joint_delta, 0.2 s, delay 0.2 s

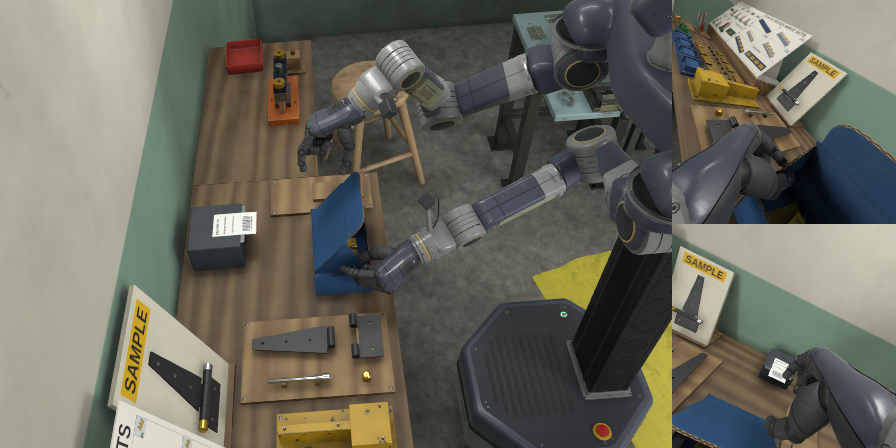R joints 9 65 -35 91 24 -94 43, 599 -43 232, 19 25 -95, 98 -2 19, 38, tips 15 10 124, 15 83 125, 7 44 74, -10 40 66, -22 39 60. L joints -89 64 109 101 -38 -3 55, 566 84 81, 88 -33 -33, -36 -93 -1, 0, tips 15 -39 124, 16 -53 125, 6 -45 63, -10 -43 56, -22 -42 51. Torso joints 544. Base. Camera 574 840 1102, 1 -65 -76, -100 5 -5

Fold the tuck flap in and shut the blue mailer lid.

R435567453393523501428499t500500500i500500500m500500500r500500499l500500499 L503497499496500494500500t501489496i501510497r500500500l500500500 B500500500
